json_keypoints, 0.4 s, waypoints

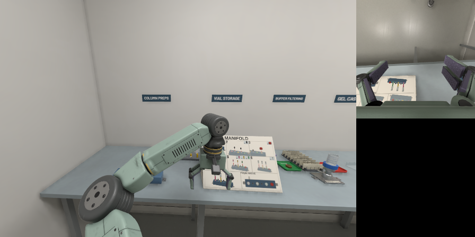R 623 136 183, 0 0 -100, -41 91 0, 120. Base. Head 31 14. Camera 236 47 541, 84 49 -23, 51 -86 0
{"arm": {"points": [623.2, 136.4, 303.4, 651.7, 72.3, 183.5, 595.0, 200.2, 183.3]}, "base": [0.0, 0.0, 0.000], "head": [0.533, 0.236]}

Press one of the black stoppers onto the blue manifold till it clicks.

{"arm": {"points": [623.9, 136.7, 303.0, 652.2, 72.5, 183.1, 595.5, 200.4, 182.9]}, "base": [95.7, 5.2, 0.165]}
